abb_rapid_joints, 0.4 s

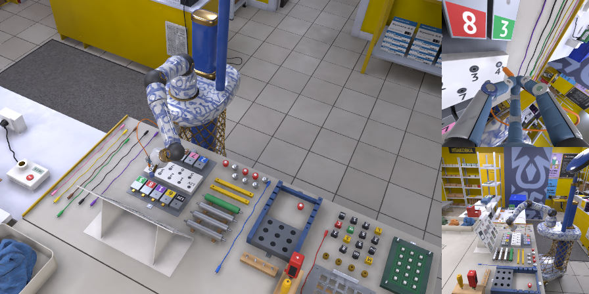R joints -5 64 42 73 120 -100 -15, 527 105 937, -16 -66 -73, -26 -69 68, 0, tips 0 -5 148, 5 4 149, -6 4 149. Torso joints 573. Base. Camera 1536 928 2382, -62 -29 -72, -46 88 4
MoveAbsJ [-5.2,63.6,42.2,72.6,119.9,-100.2,-15.1], vmax, fine, tool0;
g_MoveTo 0.0;
Set_thumb [0.0,-5.1,148.0];
Set_index [5.5,4.0,149.3];
Set_middle [-6.4,3.8,148.8];
Set_torso [573.4];
Set_base [0.0,0.0,0.0];

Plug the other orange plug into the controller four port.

MoveAbsJ [-5.8,64.6,41.9,71.7,119.6,-100.0,-15.1], vmax, fine, tool0;
g_MoveTo 11.0;
Set_thumb [0.0,9.7,140.1];
Set_index [-13.5,-7.9,136.0];
Set_middle [12.1,-7.3,136.7];
Set_base [0.1,-0.1,0.0];
